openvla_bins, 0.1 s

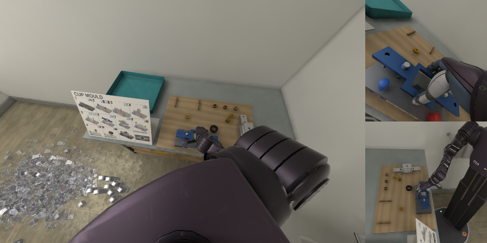R 80 85 698, -8 45 89, 15 -88 46, 73, tips 12 -3 105, 17 83 106, 4 83 105, -10 83 102, -23 80 89. Base. Head -28 62. Camera 749, 0 -47 -88

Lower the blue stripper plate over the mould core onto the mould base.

128 129 131 128 128 128 183 128 128 128 128 128 128 128 128 128 128 128 128 128 128 128 128 128 128 128 128
